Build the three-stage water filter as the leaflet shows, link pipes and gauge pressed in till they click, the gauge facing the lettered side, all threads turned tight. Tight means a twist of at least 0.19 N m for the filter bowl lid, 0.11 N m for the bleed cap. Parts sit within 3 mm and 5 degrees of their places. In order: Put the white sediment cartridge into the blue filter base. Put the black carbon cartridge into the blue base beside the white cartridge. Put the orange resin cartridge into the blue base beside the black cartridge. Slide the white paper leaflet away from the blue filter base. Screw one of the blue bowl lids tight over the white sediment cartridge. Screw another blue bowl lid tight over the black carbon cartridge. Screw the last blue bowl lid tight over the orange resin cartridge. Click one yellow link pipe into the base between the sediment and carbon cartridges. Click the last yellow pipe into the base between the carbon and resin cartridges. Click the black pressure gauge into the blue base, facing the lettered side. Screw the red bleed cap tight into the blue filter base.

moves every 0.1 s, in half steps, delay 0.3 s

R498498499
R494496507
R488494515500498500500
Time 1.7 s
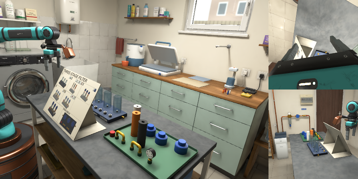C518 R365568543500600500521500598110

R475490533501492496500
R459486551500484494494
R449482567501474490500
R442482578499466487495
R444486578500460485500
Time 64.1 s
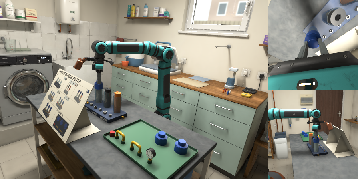C518 R444583537500600500516500401034

R504502501500632500500
R502500501500632500500
R502500501500632500500
R502500501500632500500
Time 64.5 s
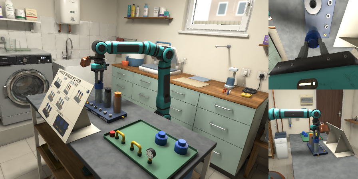C518 R444584537500600500441500419034

R502500501500632500500
R502500501500632500500
R502500501500632500500
R502500501500626500500
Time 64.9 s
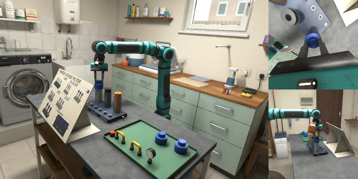C518 R444584537500600500401500484034

R502500501500590500500
R502500501500548500500
hold
hold
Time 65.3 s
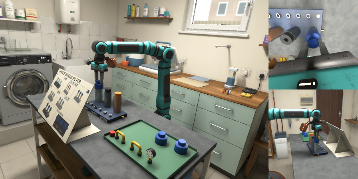C518 R444584537500600500418500557034

hold
R502498501
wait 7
R502498501500500500512
hold
hold
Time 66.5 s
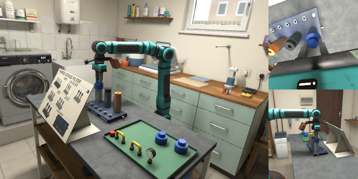C518 R444584537500600500432500573034

hold
hold
R501496502500472500500
R501496502500426500500
R501498502500384500500
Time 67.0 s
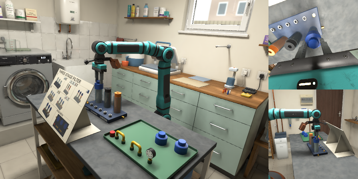C518 R444584537500600500432500573046

R501498502500364500500
R501498502500360500500
R501498502499360502500
R503498503499360502500
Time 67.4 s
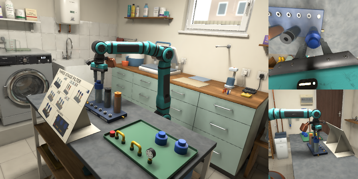C518 R444584537500600500407500537046

R503496503499360502500
R504496501500360500500
R502496501500360500500
R502498501500360500500
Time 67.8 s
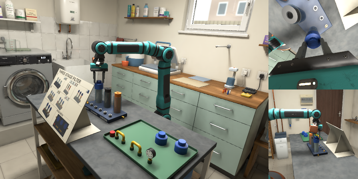C518 R444584537500600500410500456046

R501498502498360501500
R501498502498358501500
R501498502498358499500
R501496502500360500500
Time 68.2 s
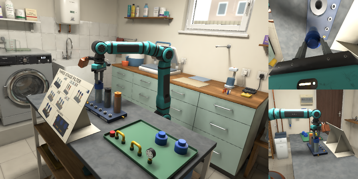C518 R444584537500600501472501404046

R501496502500360500500
R501496502498360499500
R503498503498360499500
R501498502498360499500
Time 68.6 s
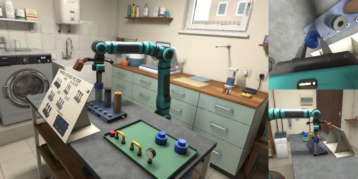C518 R444584537500600501553500415046

R501498502500360500500
R501496502500360500500
R501498502500360500500
R501498502498388499500
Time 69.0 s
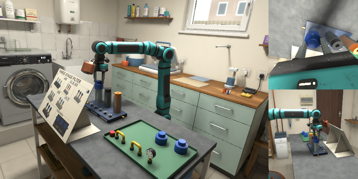C518 R445584537500600500598500483046

R501498502498434499500
hold
R501498502501496498500
hold
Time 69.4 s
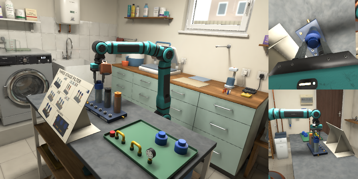C518 R444584537500600500583501556046

R501498502500500500460
R502496501500500500460
R504496501500500500464
hold
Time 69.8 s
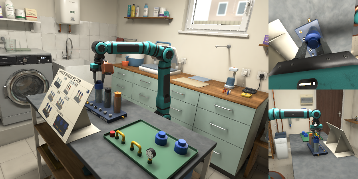C518 R444584537500600500580500560045

R502496501500512500500
R502496501500552500500
R502496501500596500500
R502496501500628500500
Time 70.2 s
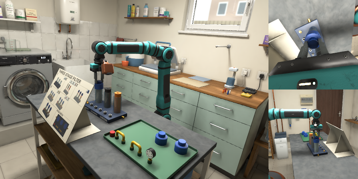C518 R444584537500600500580500560034

R502496501500638500500
R502496501500642500500
R502496501500642500500
R502496501500642500500
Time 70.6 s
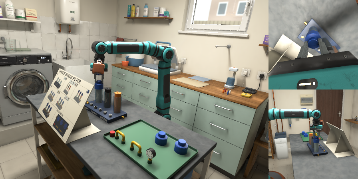C518 R444584537500600500599500510034

R502496501500642500500
R502496501500642500500
R502496501500642500500
R502496501500642500500
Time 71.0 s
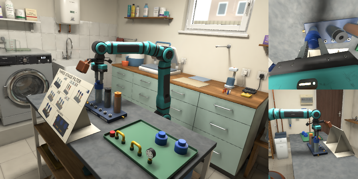C518 R444584537500600500574500433034

R502496501500642500500
R502496501500642500500
R502496501500642500500
R502496501500642500500
